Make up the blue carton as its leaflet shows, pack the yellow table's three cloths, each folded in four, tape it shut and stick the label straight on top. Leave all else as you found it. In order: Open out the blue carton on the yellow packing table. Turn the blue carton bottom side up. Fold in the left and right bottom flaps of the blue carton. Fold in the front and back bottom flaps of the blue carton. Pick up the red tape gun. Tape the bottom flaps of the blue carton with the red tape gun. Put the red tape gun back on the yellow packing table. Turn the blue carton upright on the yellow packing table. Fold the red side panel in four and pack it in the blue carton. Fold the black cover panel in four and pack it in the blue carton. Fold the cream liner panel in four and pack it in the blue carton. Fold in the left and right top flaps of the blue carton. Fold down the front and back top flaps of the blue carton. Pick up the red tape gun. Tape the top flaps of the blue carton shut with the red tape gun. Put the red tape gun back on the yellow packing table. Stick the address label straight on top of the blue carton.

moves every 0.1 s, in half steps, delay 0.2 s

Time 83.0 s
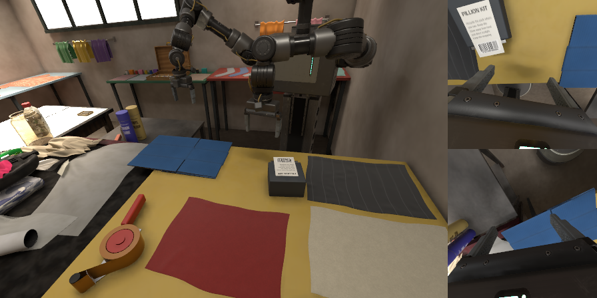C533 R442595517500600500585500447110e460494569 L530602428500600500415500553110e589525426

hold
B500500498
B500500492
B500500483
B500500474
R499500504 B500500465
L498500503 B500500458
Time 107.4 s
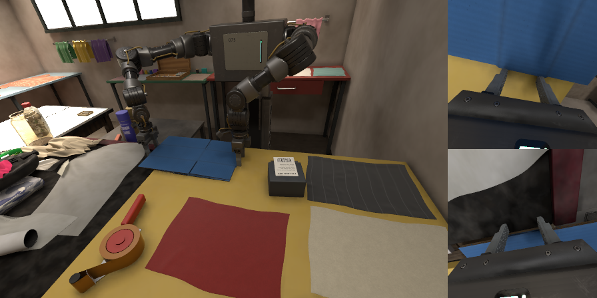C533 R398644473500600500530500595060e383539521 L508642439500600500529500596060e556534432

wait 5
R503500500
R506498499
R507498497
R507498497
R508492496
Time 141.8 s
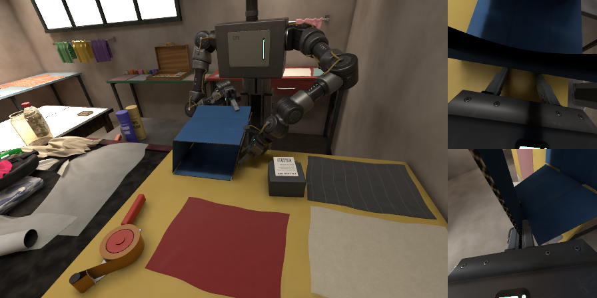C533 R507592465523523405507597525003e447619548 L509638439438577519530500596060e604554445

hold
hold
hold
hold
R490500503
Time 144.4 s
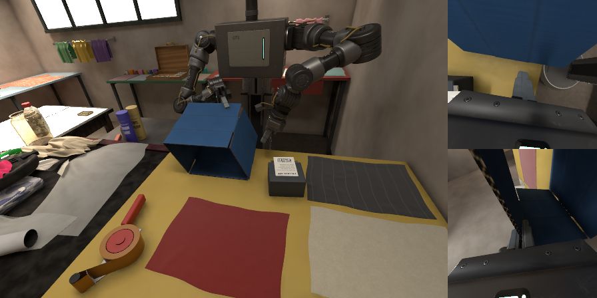C533 R497588465523524406507596526003e430610545 L536620446464593510529501596000e618529445

hold
L500500500
hold
R500496500 L500498500e496488499
R500486500e497486493 L500488500
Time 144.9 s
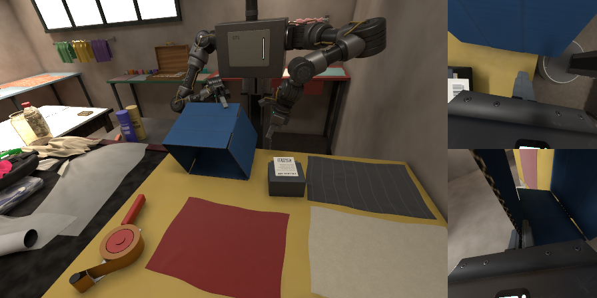C533 R497588464523524406507596526003e429609545 L539618447467594510530500595000e619528445

R500472500e499474494 L500472500e497470500
R502458501e504466498 L500460500e500462500
R502446501e507458500 L500446500e500452500
R500442503e512460501 L500442503e500448500
R500446500e504458501 L500448503e500450500
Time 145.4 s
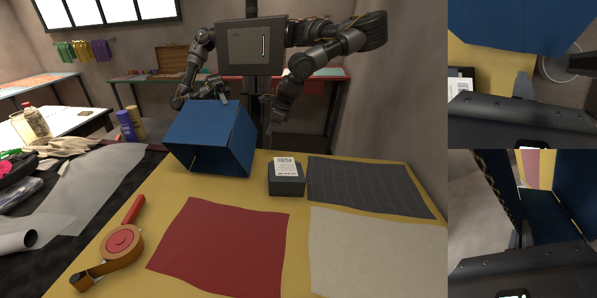C533 R497582464523524406507596526003e430602544 L539612447467594510530500595000e619519445

R500450500e503458500 L500452500e500454500
R500454500e500458500 L500456500e498456499
R500456500e499456502 L500456500e498456499
R500454500e499456502 L502456501e498456499
R499456502e496454502 L500456500e498458499
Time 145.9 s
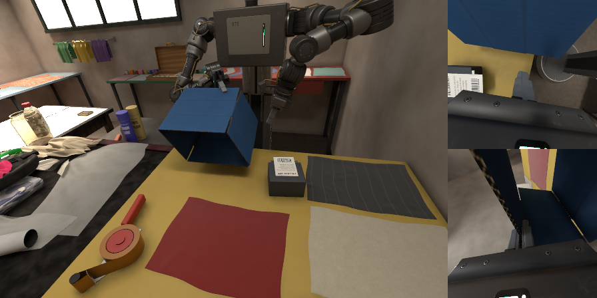C533 R497569464524524406507596526003e431591543 L539598447467594510530500595000e619507445

R500454503e499456502 L500456500e498456499
R500456500e499454502 L499458502e498456499
R500456500e497454500 L499456502e498456499
R500462500e489450502 L500462500e498462499
R500474500e488458503 L500474500e498472499
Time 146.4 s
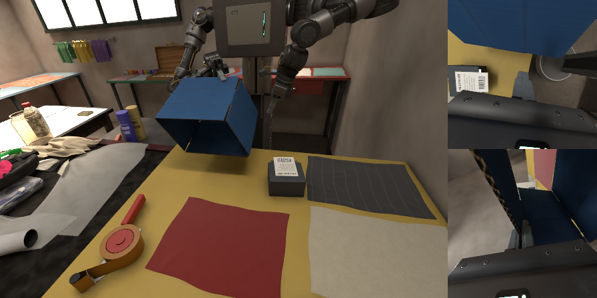C533 R497557464523524406507596526003e431579544 L539587447467594510530500595000e619496445

hold
hold
R500498500
hold
hold
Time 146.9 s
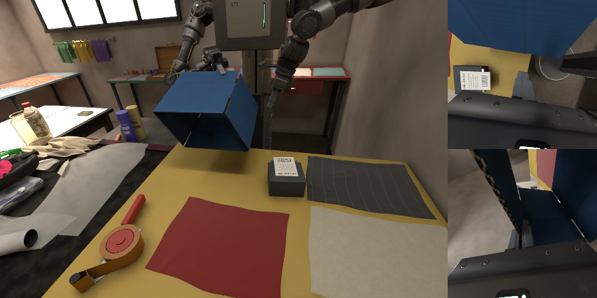C533 R497553464523524406507596526003e429574544 L539583447467594510530500595000e619492445

L500500500502500501514
L489508492505500513507
L477518481509498526500
L473524473510498534500
L472524470512500535500
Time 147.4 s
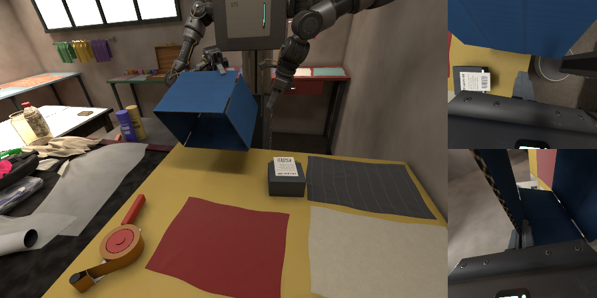C533 R497553464523524406507596526003e430574544 L538584446461591512530500595004e622496446

L471522472510500537500
L470522473510500537500
L470520473510500537500
L470520476508500533500
L464522492506498522500
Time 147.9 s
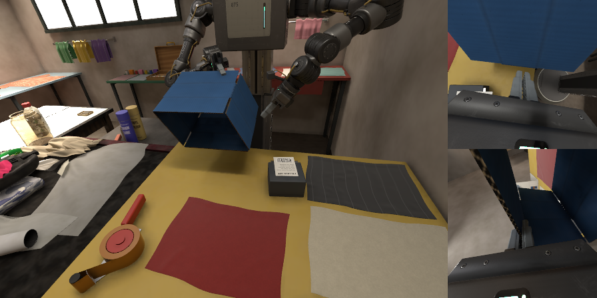C533 R497553464523524406507596526003e430574544 L530590439436574520530500595004e627511448

L453522511e472528497
L439520523502500511500e464532496
L431520527504500518500e464546502
L430518529506500522500
R502498501497500500500 L428510525506500522500
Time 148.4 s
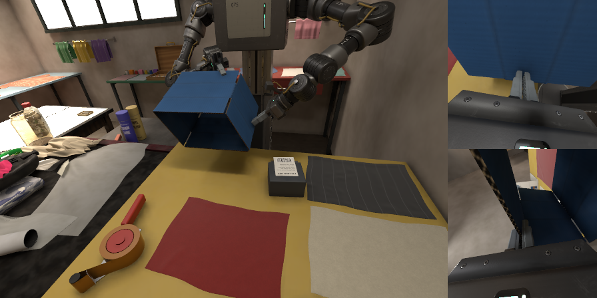C533 R497553464523524406507596526003e430575544 L519596439425561523530500596004e620522448

R503498500 L426500524506500522500
L429494523506498522500
L455494515504498515500
L481496506
hold
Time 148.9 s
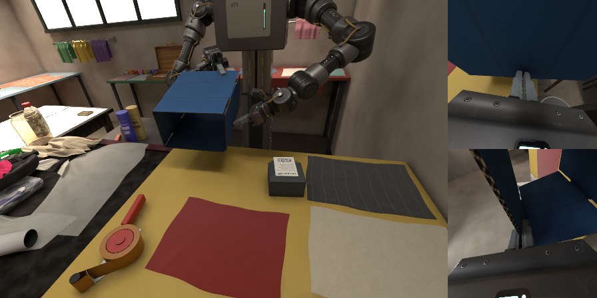C533 R497553464523524406507596526003e430575544 L501597445414545526529500596004e612534450

hold
hold
L471490506503500510500
L443480514507500517500
L430472519506502522500
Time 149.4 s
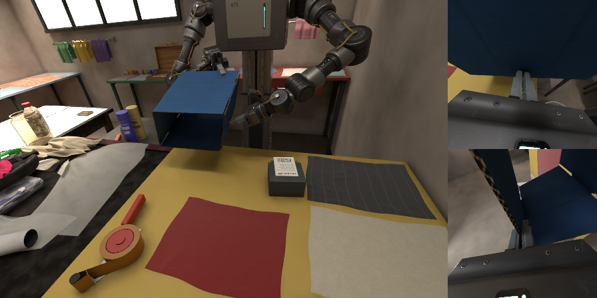C533 R497553464523523405507597525003e430575544 L500597445414543526529500596004e611535451

L433468514505500521500e458522507
L440460511506500522500
L449458510506500519500
L468472507503500512500
hold
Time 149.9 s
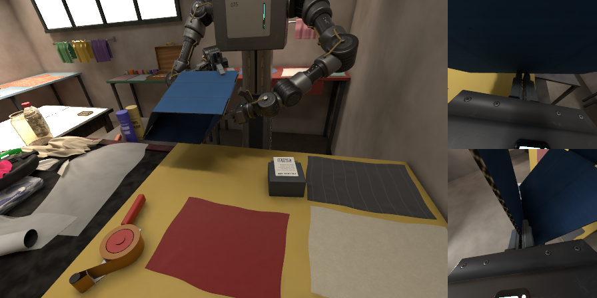C533 R496553464523523405507596525003e430575545 L483589448407525528529500596004e601541453

L496494502
hold
hold
L514508500498502496500
L530520499497502490500
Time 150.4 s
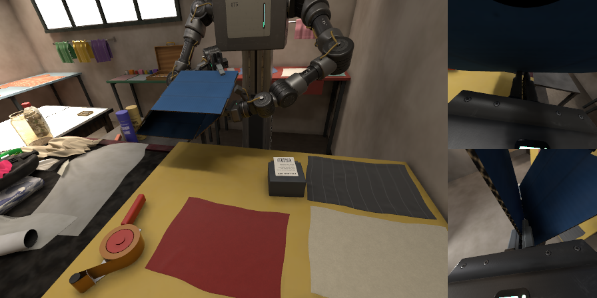C533 R496553464522523405506597524003e431576545 L481587449407522528529500596004e600542453

L542530496495500487500
L541530495495500487500
L527518497497500490500
L508506499
L500502500
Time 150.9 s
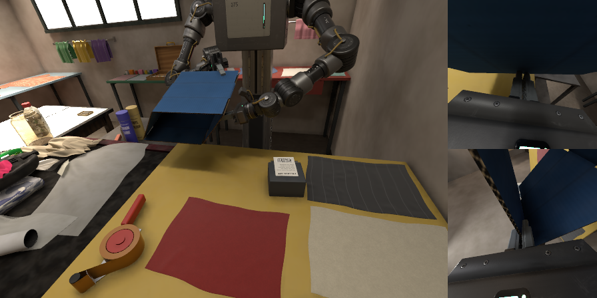C533 R497553464523523405507596525003e430575544 L488592448409531528529500596004e605539452

hold
hold
L520508497499500494500
L537516492497500488500
L547518489496500485500
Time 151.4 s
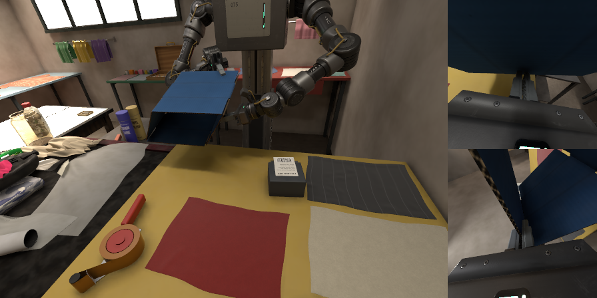C533 R496553464523523405507596525003e430575544 L489593448409532528529500596004e606538452

L544516490495500487500
L529510494497500490500e515480493
hold
hold
hold
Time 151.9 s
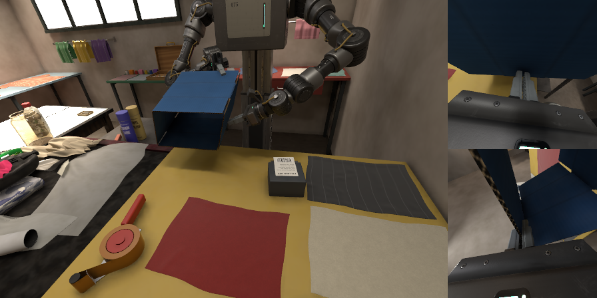C533 R497553464523523406507596525003e430575544 L499597446413542526529500596004e611534450

hold
L517502497498500496500
L533504492497500490500
L544506487495500487500
L545504485495500487500
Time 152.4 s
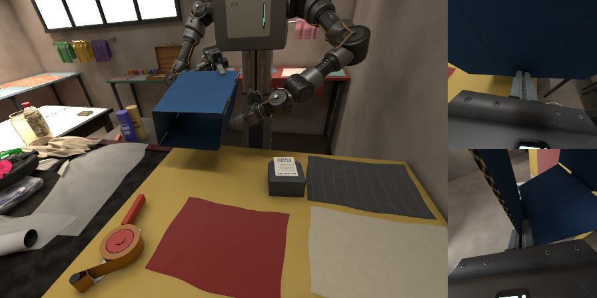C533 R497553464523523406507596525003e430574544 L501597445414544526529500596004e612532450

L547500487497500488500
L549496483497500488500
L550494485497500488500
L548494485497500490500
L531496491497500493500
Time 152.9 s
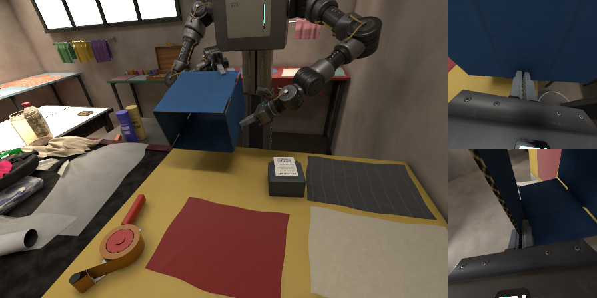C533 R497553464523523406507596525003e429574544 L512597441420555524529500596004e620526449

hold
hold
hold
hold
L465504512503500510500e477518498
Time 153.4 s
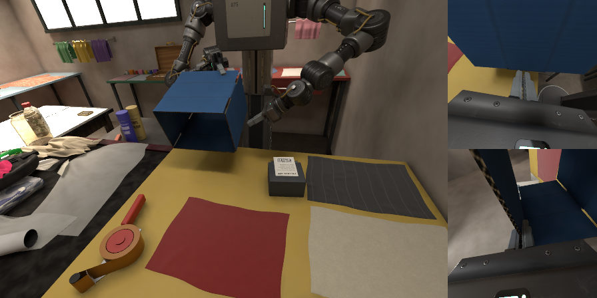C533 R497553464523523406507596525003e429574544 L518596440422558523529500596004e622523449

L431508524508500520500e457542501
L408506532510502527500
R497500500 L404494527509500531500
L405480526508500533500
L412470523508500533500
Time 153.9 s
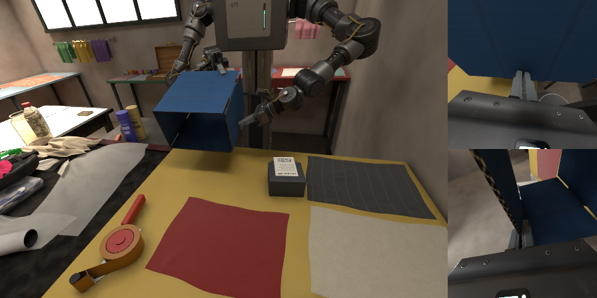C533 R496553464523523406507596526003e430575544 L501597445414543527530500596004e612534451

L417458519509500531500
L426454514511498530500
L441456510509498529500
L459462505507500525500
L468464504507500525500
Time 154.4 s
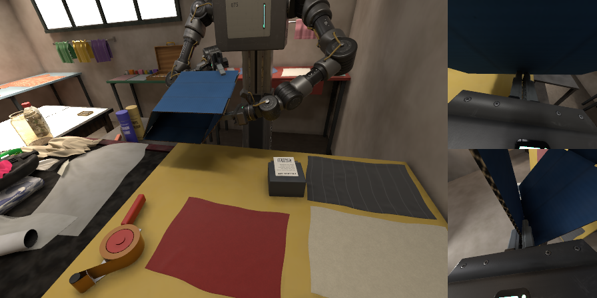C533 R496553464523523405507596525003e430575545 L483588449406518529529500596004e600545455

L469462505507500525500
L478470506
L487480505
L494488505499502504500
hold
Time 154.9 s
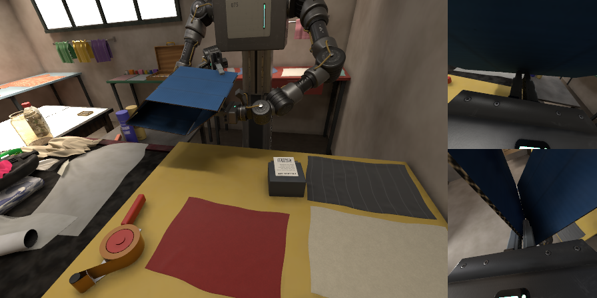C533 R495553464521522405505597524005e432577546 L476583449404502528528499596005e596550458

hold
L508504503495502494500
L520518502493502485500e517472483
L529526501492502480500
L533530499492502477500
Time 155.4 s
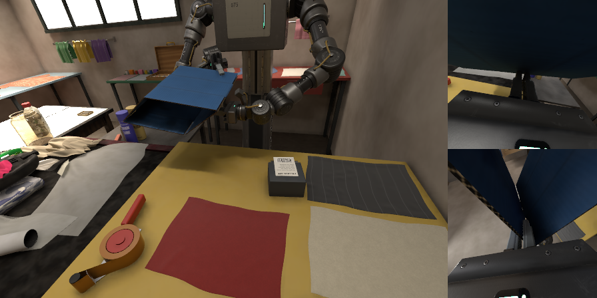C533 R495553464521522405505597524004e432577546 L478584449404505529529500596004e598548456

L549540493491500474500
L567546489491500471500
L581544487491500469500
L584534482491500469500
L581522479491500474500
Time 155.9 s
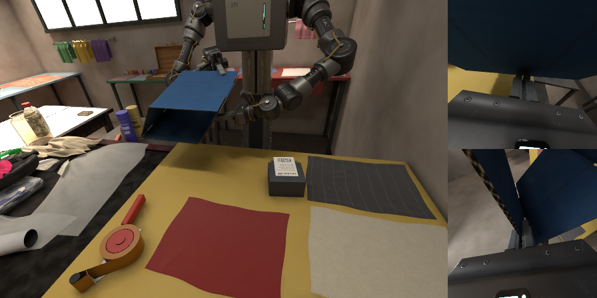C533 R496553464523523405507597525003e430575544 L490593448408528528529500596004e607540452

L570512481492502480500
L567506482496502482500
L563502484496500482500e533458492
L564490499494500478500
L564474514490500473500
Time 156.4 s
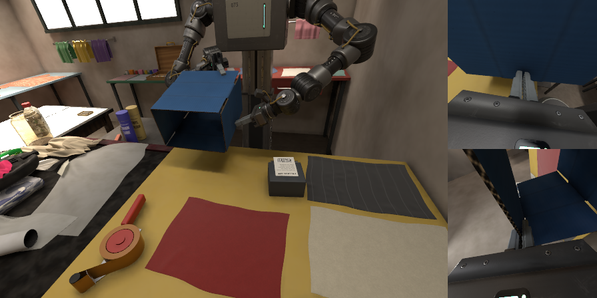C533 R497553464523523406507596525003e429575544 L509597443416547526529500596004e618529450

L566468525491500469500
L567466526490500466500
L565466527491502469500
L561466524491502471500
L541480515495500479500
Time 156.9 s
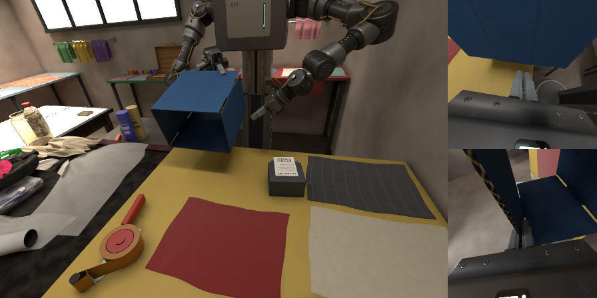C533 R497553464523523406507596525003e429574544 L526591447430569521529500596004e629513449

L516492504
hold
L497500500500502500500
hold
hold
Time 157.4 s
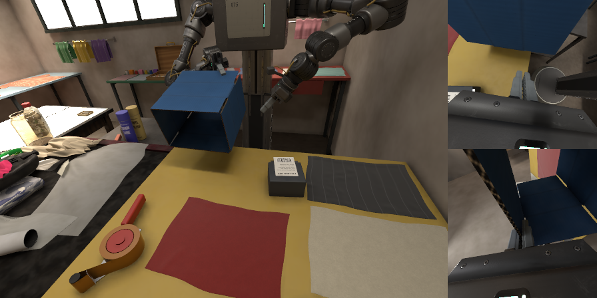C533 R497553464523523406507596525003e429574544 L533587449439577518529500596004e631508449

R490496497508496499500
R479492492515494496500
R475490490518494496500
R473496493517496497500e385306427 L498500499
R478496496514496498500e412294434
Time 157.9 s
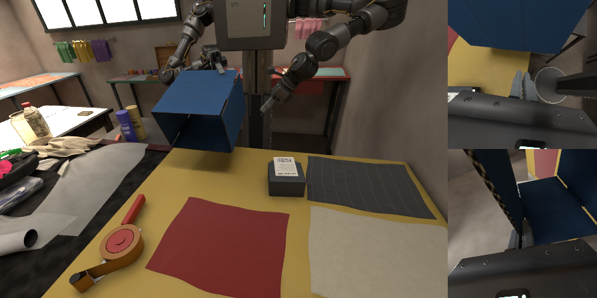C533 R495552463526529408509594532003e413555534 L533587450439577519529500596004e631508449

R478496499514498498500e440282440 Le497492500
R477498498516498499500e471272445
R472498495518498498500e490282459
R469500492518496498500
R467498491521494498500e512342494
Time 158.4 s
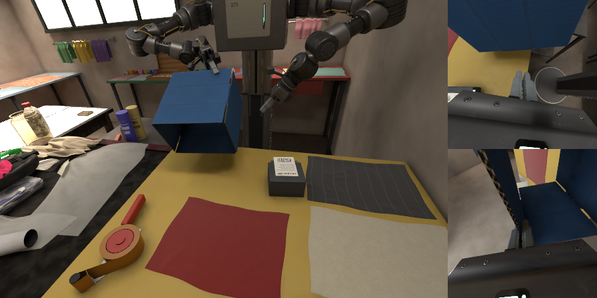C533 R489551461530540414512589545003e400505520 L533587450439577519529500596004e631507449

R467500491523492499500e510374507
R468498489526492499500e500414520
R470500486526492499500e491452526
R473500486525492496500e490470525
R476502485522492496500e488488521
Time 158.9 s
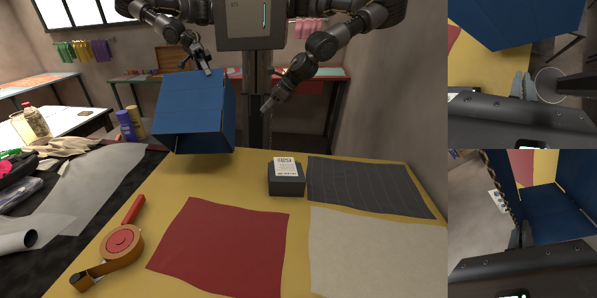C533 R481551459537554424511578561003e400478523 L533587450439577519529500596004e631507449

R482502484524490497500e495494511
R487504483524488497500e500490503
R490504483523488499500e510484493
R491506481523488499500e514482488
R496508482523488499500e520484480
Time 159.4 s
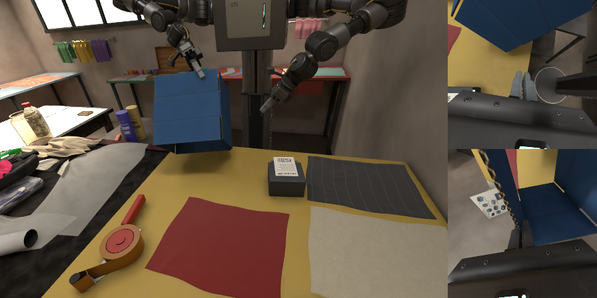C533 R476552455545568442507563578003e399475526 L532587450439577519529500596004e631507449

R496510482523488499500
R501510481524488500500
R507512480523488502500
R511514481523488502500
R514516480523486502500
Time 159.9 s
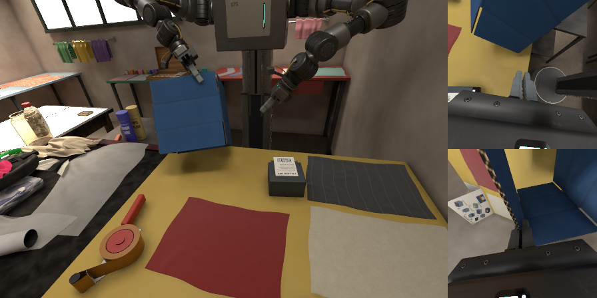C533 R476555450551578463498544590003e405473519 L532587449439577519529500596004e631507449

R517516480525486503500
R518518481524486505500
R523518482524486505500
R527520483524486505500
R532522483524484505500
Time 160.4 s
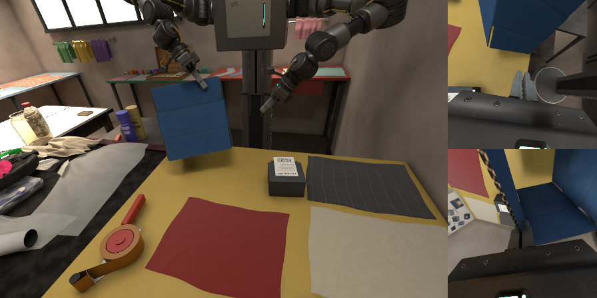C533 R480559445552584487485524596003e419474506 L533587449439577519529500596004e631507449

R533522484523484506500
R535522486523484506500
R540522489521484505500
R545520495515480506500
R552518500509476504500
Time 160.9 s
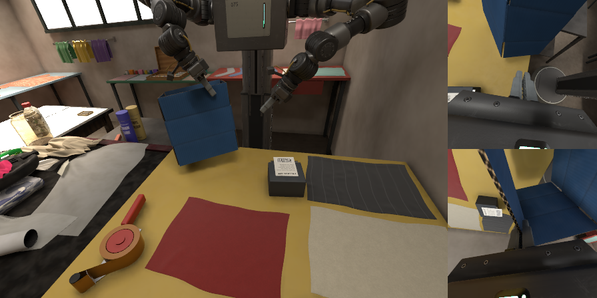C533 R489565441548586515470500595003e441479493 L533587449439577519529500596004e631507449

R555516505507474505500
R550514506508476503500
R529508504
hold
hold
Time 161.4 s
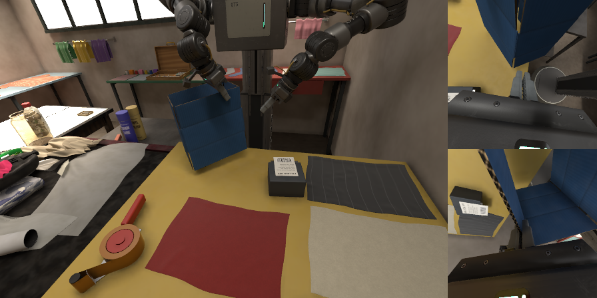C533 R501569441541586530452493588003e460483487 L533587449439577519529500596004e631507449

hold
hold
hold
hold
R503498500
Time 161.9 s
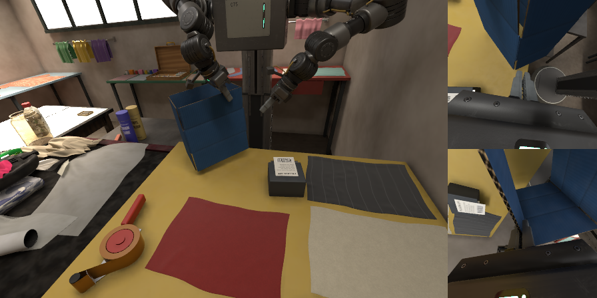C533 R501569441542586529452493588003e460483487 L532587449439577519529500596004e631507449

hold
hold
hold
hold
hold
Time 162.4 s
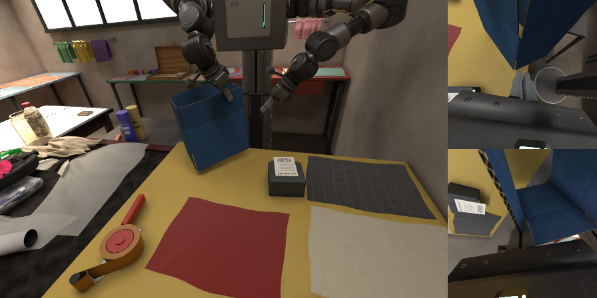C533 R501569441542586529452493588003e460483487 L533587449439577519529500596004e631507449

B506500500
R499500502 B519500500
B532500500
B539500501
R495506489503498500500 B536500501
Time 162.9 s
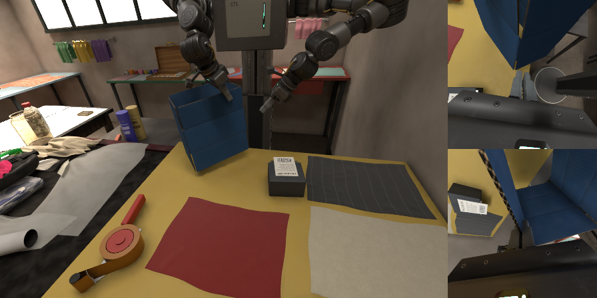C533 R499569436541586529453494588003e457483480 L531586444439577518529501596004e628507442

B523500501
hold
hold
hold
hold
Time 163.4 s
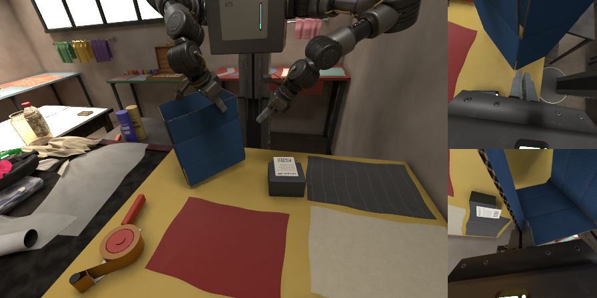C533 R495570421542585531451492587003e453482471 L526588430439577519529499596004e626506433

hold
hold
hold
hold
hold
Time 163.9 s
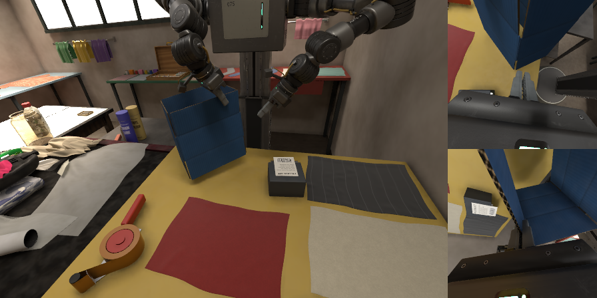C533 R496569425541586530452493587003e455483470 L527587433439577518529500596004e625507433

hold
R494506505500500507500 L503494512
R481526489503498512500
R471540475504498515500
R475536473504498515500e553546491 L499504492
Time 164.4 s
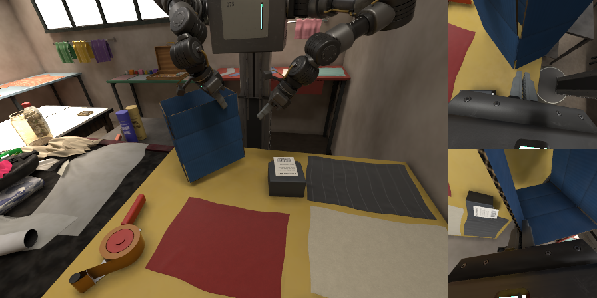C533 R494572425538587531451490587003e458486470 L527587434439577518529501596004e625507433

R486520485e537534497
Re520518500
hold
hold
hold
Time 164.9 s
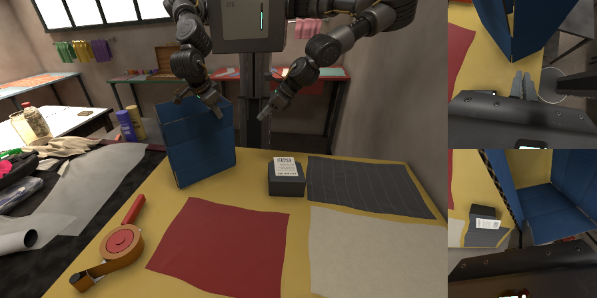C533 R491576421532589532451486586003e465493468 L527587433439577519529500596004e625507433

hold
R500500500
R500500503
R499502504
R499506502
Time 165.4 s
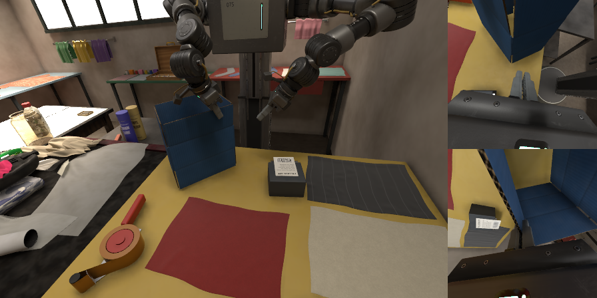C533 R491577421532589533451486586003e465493468 L527588433439577519529500596004e625507433

R497508500e507512497
R500506500e510512497
R500504500e508510499
R500506503e510512500
R499506502e510514500
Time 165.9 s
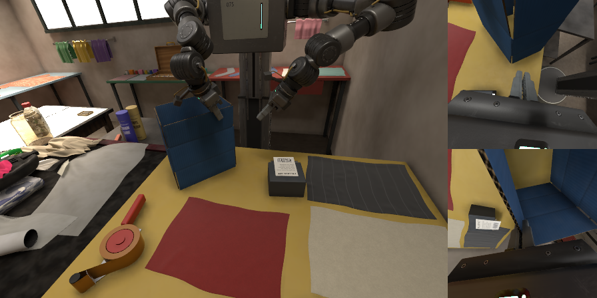C533 R491579421532589533451486586003e466495468 L527588433439577519529500596004e625507433

R500506503e507510500
R500506500
R502506501
R500500500
hold
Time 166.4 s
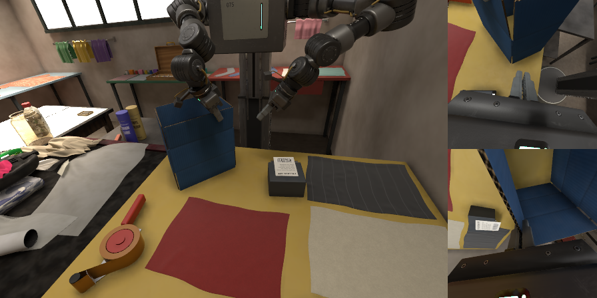C533 R491580421532589533452486586003e468498468 L527587433439577519529500596004e625507433

hold
hold
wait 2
R499500502500500500532e506506499
hold
hold
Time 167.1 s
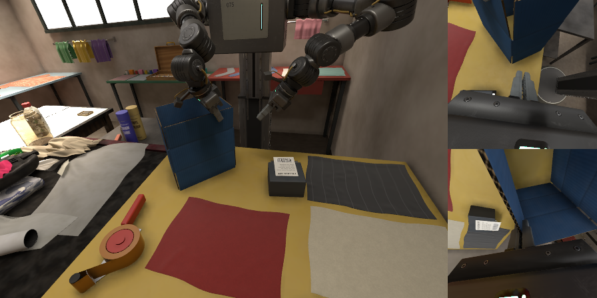C533 R490580421532589533452486586003e468498468 L527587433439577519529500596004e625507433

R500500500
hold
hold
hold
hold
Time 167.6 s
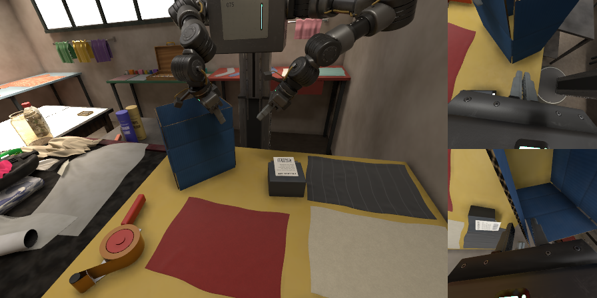C533 R490580421532589533452486586035e469498468 L527587433439577519529500596004e625507433

R500494500500500500515
R498492499
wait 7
R499500502
hold
hold
hold
